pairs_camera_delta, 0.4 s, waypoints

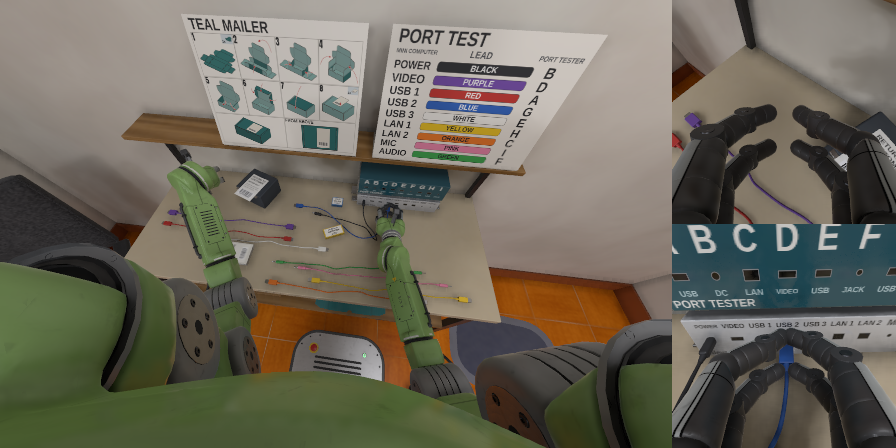R 194 -52 830, 12 -61 78, 99 11 -7, 0, tips 18 -2 147, 18 7 148, -18 11 147, -18 -7 147. L -442 -153 770, -37 -20 91, 87 -42 26, 13, tips 18 15 146, 18 -14 147, -18 -14 147, -18 14 147. Base. Camera 736, 0 -52 -85

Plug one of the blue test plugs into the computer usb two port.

R: position x=+3 y=-5 z=+3 thumb thumb_x=+0 thumb_y=+31 thumb_z=-22 index index_x=+0 index_y=-44 index_z=-35 middle middle_x=+0 middle_y=-44 middle_z=-31 ring ring_x=+0 ring_y=+43 ring_z=-33 | L: position x=+0 y=+0 z=-1 grip=-1 thumb thumb_x=+0 thumb_y=+0 thumb_z=+1 index index_x=+0 index_y=+0 index_z=+0 middle middle_x=+0 middle_y=+0 middle_z=+0 ring ring_x=+0 ring_y=+0 ring_z=+0 | base forward=+0 left=+0 turn_left=+0.0
